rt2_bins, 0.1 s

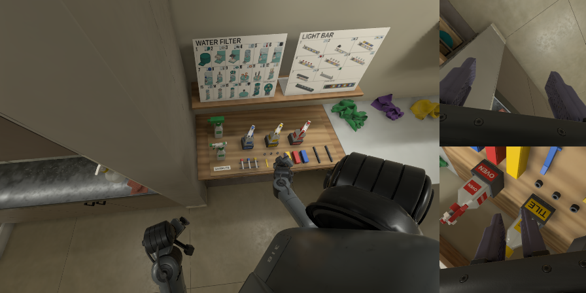R 138 -565 994, 17 -78 -60, 35 62 -71, 24. L 310 91 1148, 0 0 -100, 0 100 0, 94. Base. Head -50 65. Camera 199 -47 1886, 28 -33 -90, -77 -64 0

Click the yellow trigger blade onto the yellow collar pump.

0 136 135 115 147 102 121 190 128 128 128 128 128 128 0 128 128 128 128 128
